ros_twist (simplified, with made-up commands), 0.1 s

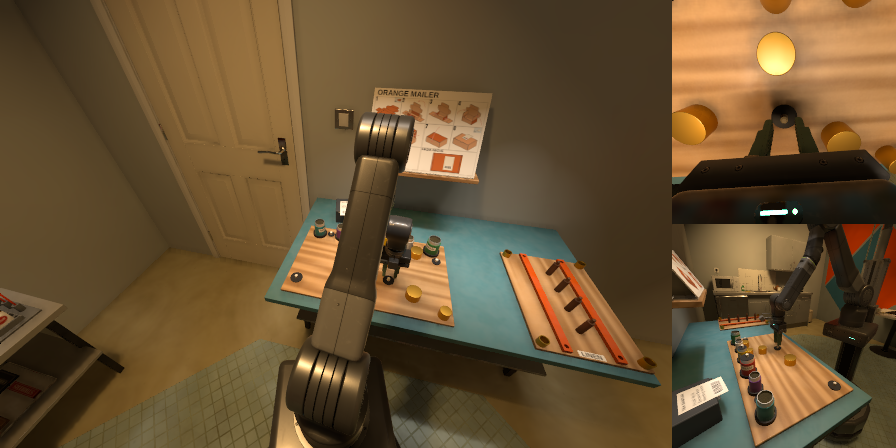R 483 -229 810, 0 0 -100, -28 -96 0, 30. Base. Camera -83 -5 1540, 76 -3 -65, -4 -100 0

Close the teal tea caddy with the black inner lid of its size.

twist: {linear: {x: -0.018, y: 0.005, z: -0.073}, angular: {x: 0.00, y: 0.00, z: 0.00}}
gripper: {position: 0.030}
cmd_vel: {linear: {x: 0.000, y: 0.000}, angular: {z: 0.00}}
